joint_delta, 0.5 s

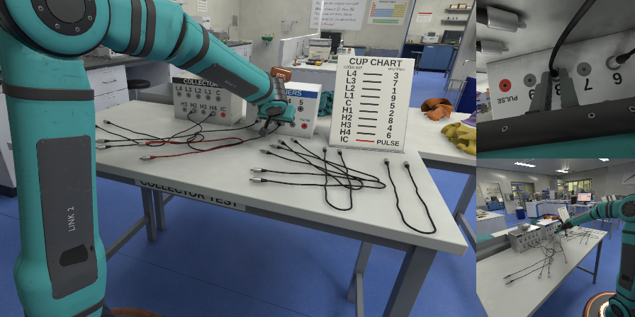R joints 24 3 112 57 21 -68, 785 -245 54, 81 -3 -58, 4 100 0, 13. Camera -182 -386 364, 86 26 -43, 30 -95 3

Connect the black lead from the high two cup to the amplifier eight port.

R500500499490501511510
